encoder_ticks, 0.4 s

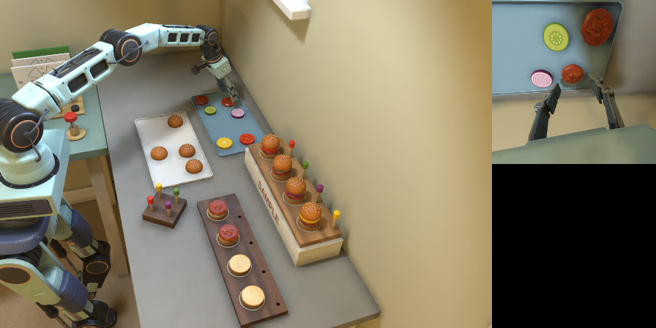R joints -45 75 -9 36 4 50 16, 630 515 61, 31 16 -94, -45 89 0, 67. Torso joints 427. Base. Camera 426 -918 1044, 15 71 -69, 99 -16 4
1533,2901,1945,2453,2090,2619,2230,67,427,0,0,2048

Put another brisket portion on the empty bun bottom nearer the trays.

1535,2933,1946,2429,2089,2611,2234,68,427,0,0,2048
